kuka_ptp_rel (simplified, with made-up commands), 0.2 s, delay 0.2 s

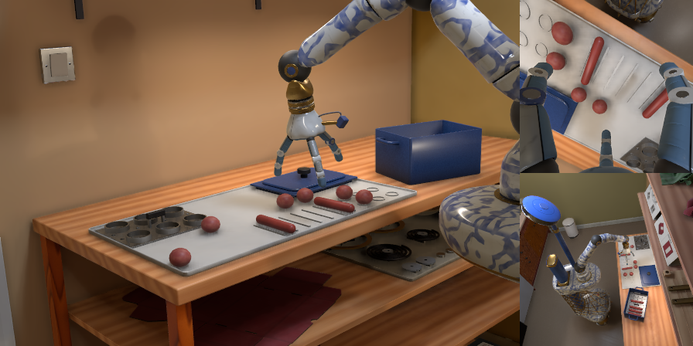R joints -20 36 4 89 -14 60 -55, 527 157 113, -2 -18 -98, 6 98 -18, 142, tips 0 -88 144, 76 43 144, -76 44 144. Torso joints 580. Base. Camera -552 1282 505, 72 -64 -25, -67 -74 -4

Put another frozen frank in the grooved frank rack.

PTP_REL {A1 -3.23, A2 2.96, A3 0.41, A4 -3.41, A5 -0.60, A6 0.63, A7 2.88}
GRIP(141.5)
